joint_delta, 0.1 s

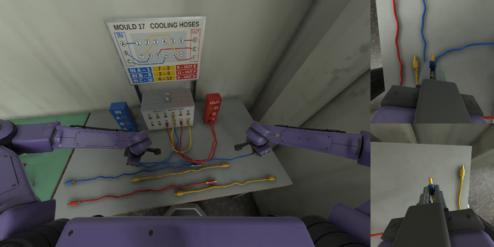R joints 126 65 31 126 42 96 -80, 401 -367 952, 5 -40 -91, -94 -33 9, 15. L joints 107 51 51 130 46 105 -49, 352 253 941, -4 39 -92, 100 -6 -6, 15. Torso joints 829. Base. Head 0 52. Camera 125 0 1538, 62 0 -79, 0 -100 0

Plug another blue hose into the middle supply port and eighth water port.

R615532409624453589411485 L540479500494559531387485 B500500500 E501499
